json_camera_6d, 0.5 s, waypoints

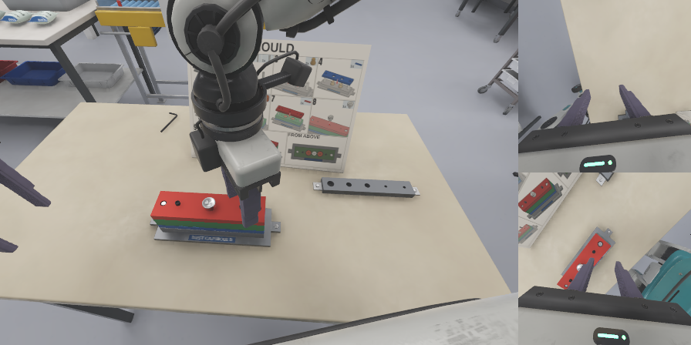R -28 51 363, 0 63 78, 46 69 -56, 50. L -389 81 367, 0 63 78, 6 -77 63, 70. Base. Camera 467, 0 -63 -77
{"right": {"position": [-0.028, 0.051, 0.363], "rotation": [0.886, -0.360, 0.292, 0.463, 0.690, -0.556], "gripper": 0.050}, "left": {"position": [-0.389, 0.081, 0.367], "rotation": [-0.998, -0.047, 0.043, 0.064, -0.774, 0.630], "gripper": 0.070}, "base": [0.000, 0.000, 0.000]}

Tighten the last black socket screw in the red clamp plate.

{"right": {"position": [-0.021, 0.060, 0.322], "rotation": [0.886, -0.362, 0.291, 0.464, 0.685, -0.561], "gripper": 0.050}, "left": {"position": [-0.389, 0.081, 0.367], "rotation": [-0.998, -0.048, 0.043, 0.064, -0.774, 0.630], "gripper": 0.070}, "base": [0.000, 0.000, 0.000]}
